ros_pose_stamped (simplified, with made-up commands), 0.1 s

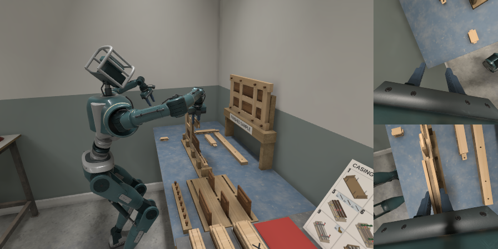R 505 -174 262, 8 30 -95, 97 -26 0, 21. L 407 399 289, 41 10 -91, -74 -55 -39, 50. Base. Camera -124 -1293 692, 43 84 -33, 89 -46 -3
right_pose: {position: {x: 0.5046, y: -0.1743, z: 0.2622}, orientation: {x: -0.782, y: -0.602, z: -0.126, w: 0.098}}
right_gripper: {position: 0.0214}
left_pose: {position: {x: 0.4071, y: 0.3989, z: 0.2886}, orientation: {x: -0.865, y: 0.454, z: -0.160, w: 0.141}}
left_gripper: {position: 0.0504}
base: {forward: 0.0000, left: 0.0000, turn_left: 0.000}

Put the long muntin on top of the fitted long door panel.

right_pose: {position: {x: 0.5046, y: -0.1743, z: 0.2572}, orientation: {x: -0.782, y: -0.602, z: -0.126, w: 0.098}}
right_gripper: {position: 0.0000}
left_pose: {position: {x: 0.4071, y: 0.3988, z: 0.2884}, orientation: {x: -0.865, y: 0.454, z: -0.160, w: 0.141}}
base: {forward: 0.0001, left: 0.0000, turn_left: 0.000}
